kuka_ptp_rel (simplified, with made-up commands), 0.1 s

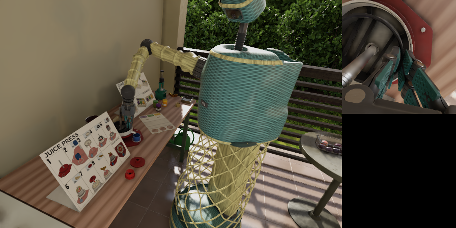R joints 110 69 46 130 79 66 -4, 524 -331 91, 0 1 -100, -90 43 0, 9. Torso joints 724. Base. Camera 783 761 774, -40 -79 -47, -90 42 8

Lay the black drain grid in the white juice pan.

PTP_REL {A1 -0.01, A2 -0.06, A3 0.02, A4 -0.08, A5 0.10, A6 -0.03, A7 -0.06}
GRIP(22.1)
